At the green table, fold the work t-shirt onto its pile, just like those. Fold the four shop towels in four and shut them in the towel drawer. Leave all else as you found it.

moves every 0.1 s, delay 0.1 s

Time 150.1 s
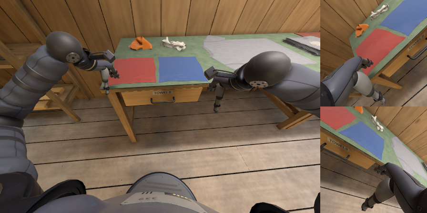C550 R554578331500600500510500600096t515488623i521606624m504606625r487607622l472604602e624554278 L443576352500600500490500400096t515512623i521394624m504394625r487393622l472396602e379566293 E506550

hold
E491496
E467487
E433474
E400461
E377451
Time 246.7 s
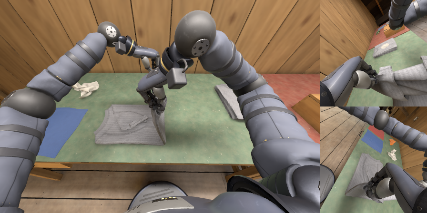C548 R494564313510599500404510524000t514535624i521548625m502548625r487546622l472549609e577556328 L495564364528596500409526468001t514462625i520446627m503447626r487452622l472451609e411552302 E488548

R508500500500503499500 L513500500500502500500 B500500509
R506500501 L510500500501502500500e507496503 B500500506
R505500500500502500500 L509499500501502500500 B500500503
R505500500 L507499500500501500500
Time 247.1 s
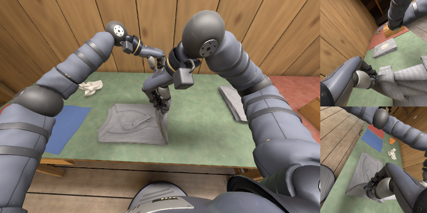C548 R498564313511599500405511528000t514535624i521548625m502548625r487546622l472549609e580556326 L500564364527596499408526471001t514462625i520446627m503447626r487452622l472451609e415551304 E488548

R504499500 L506500500
R502499500 L504500500500501500500
R501500500500501500500 L502500500
hold
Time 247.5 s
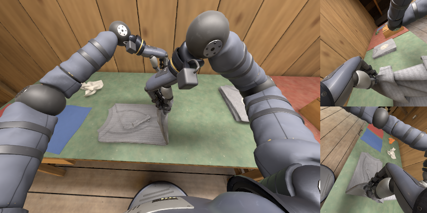C548 R499564313511599500405510529000t514535624i521548625m502548625r487546622l472549609e582556326 L503564364527596499407526473001t514462625i520446627m503447626r487452622l472451609e418551305 E488548

hold
hold
hold
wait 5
R494501500 L494501500
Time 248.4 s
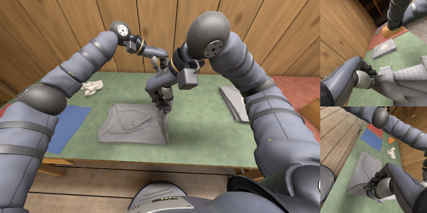C548 R499564313511599500405510530000t514535624i521548625m502548625r487546622l472549609e582556326 L503564364527596499407526473001t514462625i520446627m503447626r487452622l472451609e418551305 E488548

R486503501500500499500 L486502501500500499500
R478505501500500498500 L478504502500500498500
R473506501500500498500 L473506502500500497500
R472507501500500498500 L471508502500500497500
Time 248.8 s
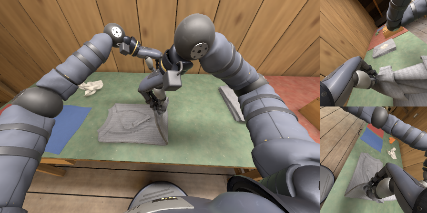C548 R491566313513599500405512530000t514535624i521548625m502548625r487546622l472549609e574556328 L495566364530595499408528473001t514462625i520446627m503447627r487452622l472451609e413554303 E488548

R473509501 L472509502500500497500
R473510502500500499500 L473510502500500497500
R473511502500500498500 L474511502500500498500
R474511501 L473512502499500498500e486508492
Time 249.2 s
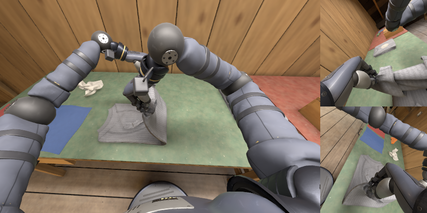C548 R481570314515599499406514530000t514535624i521548625m502548625r487546622l472549609e566556330 L485570365533594499409532473001t514462625i520446627m503447627r487452622l472451609e407558300 E488548

R474512501500500498500 L473512502499500497500e486507492
R475513501 L474513502500500497500
R475514502500500499500 L475514503500500498500
R476516502500500499500 L476516503500500498500
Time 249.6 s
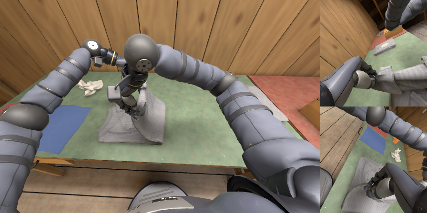C548 R469576315518598499406517530000t514535624i521548625m502548625r487546622l472549609e553557331 L472576367537593499411535473001t514462625i520446627m503447627r487452622l472451609e400563296 E488548

R477517501500500498500 L478518502500500498500
R478518501 L478519502500500498500
R479520501501500499500 L479519502500500498500
R480521501500500498500 L480520502500500498500
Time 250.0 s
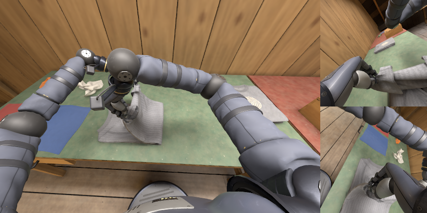C548 R461582316520598499407520530000t514535624i521548625m502548625r487546622l472549609e547559331 L464583367540592498412538473001t514462625i520446627m503447627r487452622l472451609e398567293 E488548

R481521501 L480521502500500498500
R481521501500500499500 L480522501500500498500
R481521501501500499500 L481522501500500497500
R481522501501500498500 L482522502
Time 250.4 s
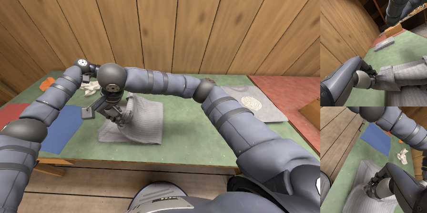C548 R452592316523597499407522530000t514535624i521548625m502548625r487546622l472549609e539562330 L456592368543590498413541473001t514462625i520446627m503447627r487452622l472451609e396572291 E488548

R482522501500500498500 L482522502500500498500
R482522501 L482522502500500497500e500505498
R483523501500500499500 L483523502499500497500
R483523501500500498500e486500496 L483523502500500498500
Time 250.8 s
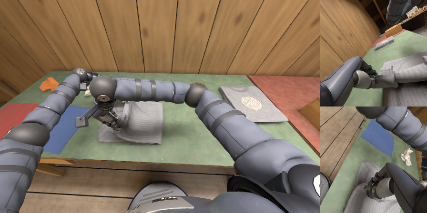C548 R445601317525597499408524530000t514535624i521548625m502548625r487546622l472549609e532566327 L448602369547588498415544473001t514462625i520446627m503447627r487451622l472451609e396576289 E488548

R484524501500500498500e485494497 L484524502500500498500
R484523502500500498500e485491497 L484524502500500497500
R485523501500500498500i498481490e485493496 L485524502500500497500
R487521501e488498496 L486522502500500498500
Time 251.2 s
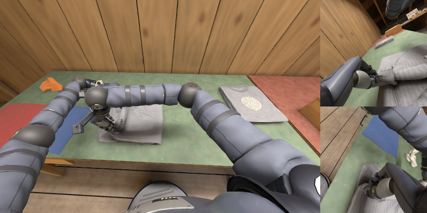C548 R438611317529596498409528530000t515535624i521548625m502547625r487546622l472549609e526565326 L441612370550586498417548473001t514462625i520446627m503447627r487451622l472451609e398579290 E488548

R489519501500500499500 L489519501500500498500
R492515501 L492514501
R494510500 L495510501500500499500
R497505499 L497505501
